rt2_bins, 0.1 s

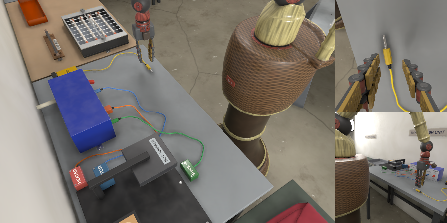R 488 -327 70, 1 0 -100, 100 -4 1, 40. Base. Camera 787 594 802, -26 -58 -77, -91 42 -1

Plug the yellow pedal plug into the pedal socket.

0 126 126 126 128 128 136 178 128 128 128
